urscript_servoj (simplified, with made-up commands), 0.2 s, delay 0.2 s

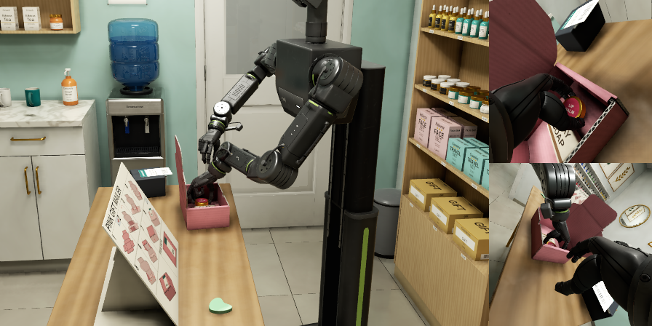R joints -67 73 22 121 124 -18 -80, 307 -302 123, 17 20 -96, 63 73 26, 49, tips 13 8 105, 20 70 105, 6 70 105, -8 33 56, -18 33 50. L joints 32 -2 -85 82 -4 -71 68, 377 -166 27, 2 -1 -100, -93 36 -2, 40, tips 13 -11 105, 20 -62 105, 6 -65 105, -8 -35 48, -18 -34 43. Torso joints 887. Base. Camera 802 1561 768, -30 -90 -32, -95 31 1
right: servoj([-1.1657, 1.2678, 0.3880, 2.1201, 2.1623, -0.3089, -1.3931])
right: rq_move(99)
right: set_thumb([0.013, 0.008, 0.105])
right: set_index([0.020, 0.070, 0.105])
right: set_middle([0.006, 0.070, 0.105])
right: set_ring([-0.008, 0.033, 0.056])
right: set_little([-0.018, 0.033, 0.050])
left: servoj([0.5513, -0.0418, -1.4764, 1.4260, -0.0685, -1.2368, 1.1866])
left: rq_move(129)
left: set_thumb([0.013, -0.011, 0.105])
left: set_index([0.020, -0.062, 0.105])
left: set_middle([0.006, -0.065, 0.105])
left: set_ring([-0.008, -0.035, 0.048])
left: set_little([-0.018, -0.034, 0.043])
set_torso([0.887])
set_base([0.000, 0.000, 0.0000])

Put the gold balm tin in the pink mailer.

right: servoj([-1.1634, 1.2679, 0.3856, 2.1193, 2.1632, -0.3090, -1.3939])
right: rq_move(100)
right: set_middle([0.005, 0.070, 0.105])
right: set_little([-0.017, 0.033, 0.050])
left: servoj([0.5742, -0.0434, -1.5039, 1.3902, -0.0300, -1.2067, 1.2125])
left: rq_move(176)
left: set_thumb([0.014, -0.031, 0.101])
left: set_index([0.019, -0.052, 0.103])
left: set_middle([0.005, -0.054, 0.102])
left: set_ring([-0.008, -0.035, 0.047])
set_base([0.000, 0.000, -0.0001])
